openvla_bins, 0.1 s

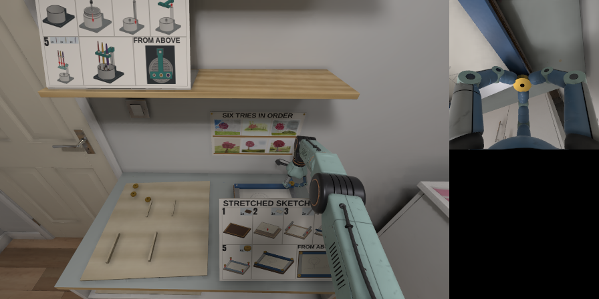R 335 176 948, 1 78 63, 85 -34 41, 20, tips 0 -21 131, 15 8 132, -15 7 131. Base. Camera 771, 0 -78 -63

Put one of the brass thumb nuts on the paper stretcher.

128 128 128 129 156 151 10 128 128 128 129 128 129 127 128 129 128 128 128
